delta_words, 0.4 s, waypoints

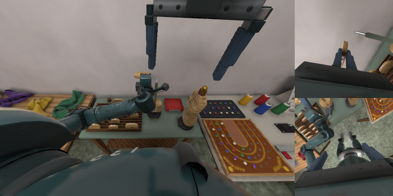R 67 92 170, 0 100 0, 95 0 -32, 110. L -8 300 440, -1 15 99, 1 99 -15, 13. Base. Head 18 46. Camera 1432, 0 72 69, 100 0 0

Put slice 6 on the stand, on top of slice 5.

R right 0 L right 82 down 6 away 6 tipaway 9 close 5
